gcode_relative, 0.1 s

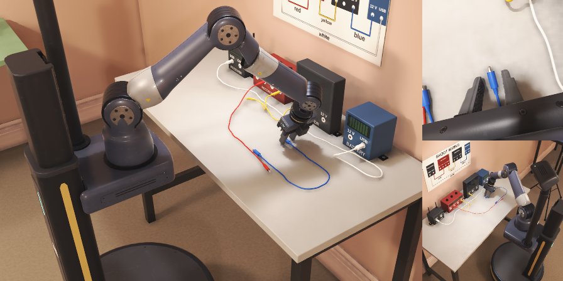R 557 -128 818, 0 42 -91, 100 1 0, 30. Base. Camera -346 -1253 1797, 40 72 -56, 86 -51 -5

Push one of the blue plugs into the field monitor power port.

G91 G1 X0.0 Y0.0 Z-0.8
